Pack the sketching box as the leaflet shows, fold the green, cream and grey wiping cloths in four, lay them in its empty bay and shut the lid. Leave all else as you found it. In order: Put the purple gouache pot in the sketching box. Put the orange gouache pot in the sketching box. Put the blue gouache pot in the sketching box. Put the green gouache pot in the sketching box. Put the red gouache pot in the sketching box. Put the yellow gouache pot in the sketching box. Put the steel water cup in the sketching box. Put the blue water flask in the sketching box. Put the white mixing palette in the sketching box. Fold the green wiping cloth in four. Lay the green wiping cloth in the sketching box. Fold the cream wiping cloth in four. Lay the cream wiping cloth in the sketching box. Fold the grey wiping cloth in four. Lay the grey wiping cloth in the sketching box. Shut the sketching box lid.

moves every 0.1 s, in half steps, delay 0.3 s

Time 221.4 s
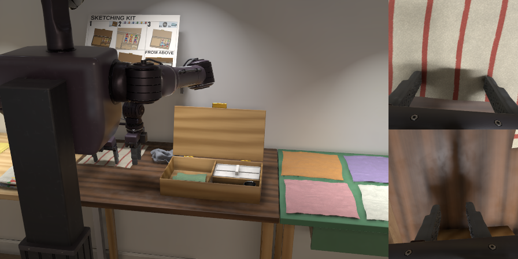C521 R439676625500600500519500598036e500581594 L397700674505598521597500477092e366640577

L495502454
L493502454502498500500
L493502454
L495502454502500500500
L495502454502500500500
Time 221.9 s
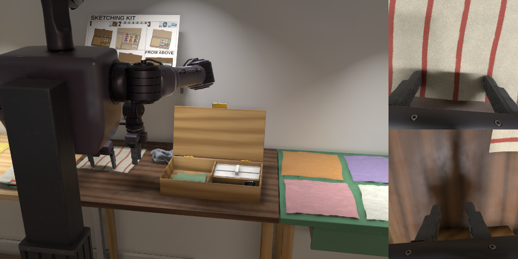C521 R439676625500600500519500598036e500581594 L396700663506597524597500478092e362644566

L495502456
L495502454502500500500
L495502454
L493502454502498500500
L495502456
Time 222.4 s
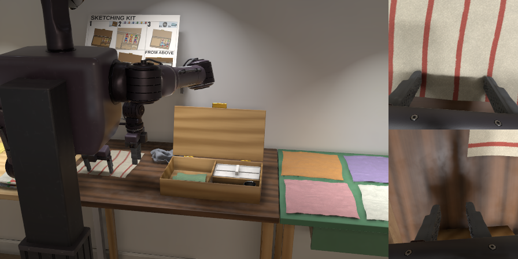C521 R439676625500600500519500598036e500581594 L395700651506596526598500478092e357646556

L495502456502500500500
L495502454502500500500
L495502454502500500500
L495502456
L495502458502500500500
